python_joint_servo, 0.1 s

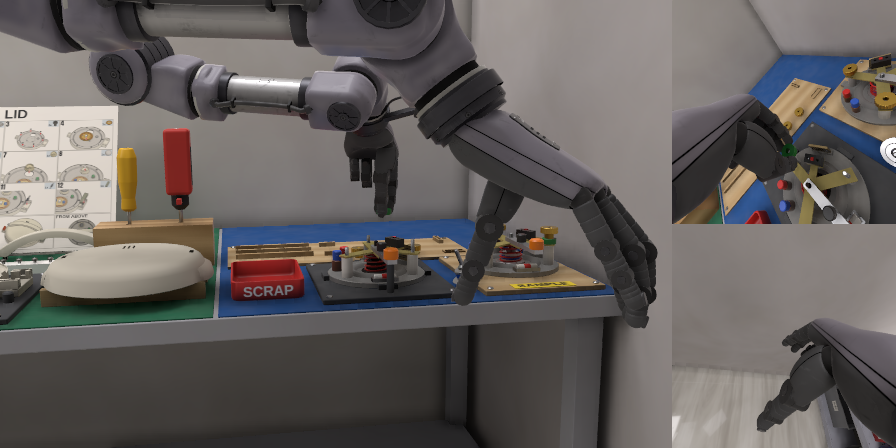R joints 28 -15 58 161 50 -170, 623 -9 113, 0 0 -100, 100 0 0, 96, tips 15 -12 123, 26 105 124, 5 106 125, -16 106 122, -40 102 103. L joints 0 17 86 -20 -89 97, 380 495 100, 1 0 -100, 11 -99 0, 15, tips 15 -28 124, 22 -59 125, 5 -57 125, -12 -42 56, -28 -39 51. Torso joints 756. Base. Camera 627 -523 253, -30 94 -17, 95 30 -1
right.servo_j([0.494, -0.260, 1.005, 2.805, 0.877, -2.961])
right.gripper.move(0.096)
right.move_thumb(0.015, -0.012, 0.123)
right.move_index(0.026, 0.105, 0.124)
right.move_middle(0.005, 0.106, 0.125)
right.move_ring(-0.016, 0.106, 0.122)
right.move_little(-0.040, 0.102, 0.103)
left.servo_j([-0.009, 0.299, 1.496, -0.343, -1.555, 1.694])
left.gripper.move(0.015)
left.move_thumb(0.015, -0.028, 0.124)
left.move_index(0.022, -0.059, 0.125)
left.move_middle(0.005, -0.057, 0.125)
left.move_ring(-0.012, -0.042, 0.056)
left.move_little(-0.028, -0.039, 0.051)
torso.move(0.756)
base.move(0.000, 0.000, 0.000)

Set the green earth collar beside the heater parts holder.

right.servo_j([0.494, -0.261, 1.005, 2.803, 0.876, -2.960])
left.servo_j([-0.093, 0.405, 1.543, -0.221, -1.609, 1.830])
left.gripper.move(0.000)
left.move_thumb(0.016, -0.038, 0.122)
left.move_index(0.021, -0.053, 0.123)
left.move_middle(0.005, -0.053, 0.123)
left.move_ring(-0.012, -0.043, 0.056)
left.move_little(-0.028, -0.040, 0.050)
